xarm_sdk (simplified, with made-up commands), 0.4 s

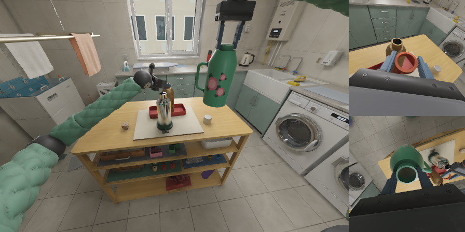R 637 -283 533, 0 0 -100, 9 100 0, 51. L 883 -55 299, 72 -55 -42, -61 -79 0, 55. Base. Head -8 35. Camera 151 -14 572, 81 -11 -58, -14 -99 0
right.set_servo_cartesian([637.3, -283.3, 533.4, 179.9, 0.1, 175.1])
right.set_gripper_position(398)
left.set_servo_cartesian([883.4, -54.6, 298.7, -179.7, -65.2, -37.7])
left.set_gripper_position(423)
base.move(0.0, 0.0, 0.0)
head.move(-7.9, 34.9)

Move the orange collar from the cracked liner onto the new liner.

right.set_servo_cartesian([637.5, -283.8, 533.8, 179.9, 0.1, 175.1])
right.set_gripper_position(322)
left.set_servo_cartesian([823.0, -38.7, 291.1, -179.5, -65.2, -35.5])
left.set_gripper_position(412)
